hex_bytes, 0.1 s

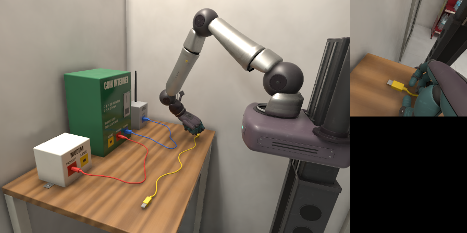R 123 433 982, 15 93 34, 92 0 -39, 10, tips 17 29 106, 17 65 108, 6 43 74, -10 40 66, -21 39 60. Camera 464, 2 34 94, 100 -6 0

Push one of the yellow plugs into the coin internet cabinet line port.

8027FE7FC800800800E4F800800800800800800800800800800800800800800800
